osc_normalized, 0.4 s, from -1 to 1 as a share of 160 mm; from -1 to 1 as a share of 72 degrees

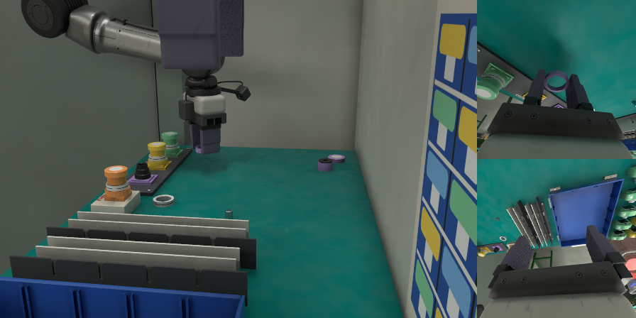R 385 -229 280, 0 0 -100, 0 -100 0, 94. L 251 321 52, 0 0 -100, 60 -80 0, 38. Base. Camera 467 -595 302, -15 95 -29, 99 16 -1

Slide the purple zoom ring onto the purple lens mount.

[0.000, 0.000, 0.000, 0.000, 0.000, 0.000, -1.00, -0.384, -0.444, 0.077, 0.000, 0.000, 0.000, 0.40, 0.000, 0.000, 0.000]
